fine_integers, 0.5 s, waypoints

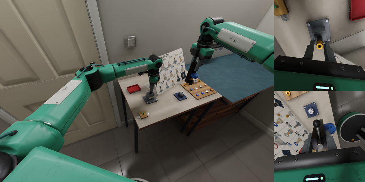R 755 -155 308, 0 0 -100, -87 -49 0, 32. L 715 77 120, -1 1 -100, 96 29 0, 26. Base. Camera 138 22 625, 70 20 -68, 27 -96 0
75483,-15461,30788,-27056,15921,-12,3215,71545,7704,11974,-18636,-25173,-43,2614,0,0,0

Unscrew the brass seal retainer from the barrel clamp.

75449,-15522,30844,-27059,15923,-17,2144,71600,7736,11915,-27977,-14083,-91,2564,-19,62,-4
